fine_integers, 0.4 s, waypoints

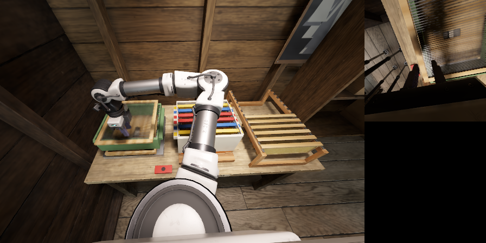R 615 243 260, 0 -1 -100, 100 -1 0, 32. Base. Camera 248 -4 732, 65 -4 -76, -5 -100 0
61548,24301,26004,22296,22043,-110,3243,0,0,0

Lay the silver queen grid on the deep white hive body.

61549,24259,26024,22302,22049,-101,3243,-421,1217,0
